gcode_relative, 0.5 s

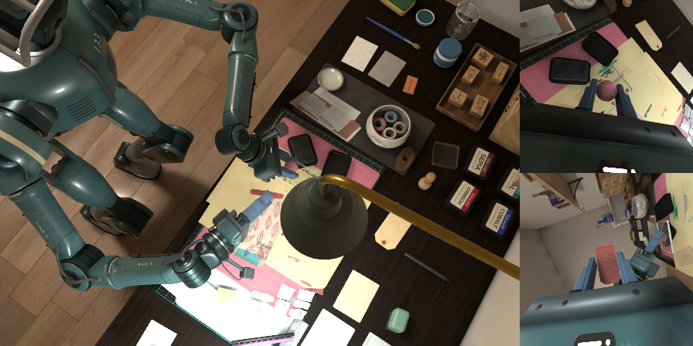R 593 -86 243, 36 93 -2, -7 1 -100, 37. L 599 63 91, 63 26 -74, 49 -86 11, 32. Base. Camera 709 -408 1312, -13 33 -94, 91 42 1

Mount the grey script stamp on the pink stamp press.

T1 G91 G1 X-7.0 Y12.3 Z-14.3 A3.3 B18.4 C6.7 S34.4
T2 G91 G1 X-19.7 Y3.2 Z33.0 A-5.5 B-8.1 C-12.7 S0.4
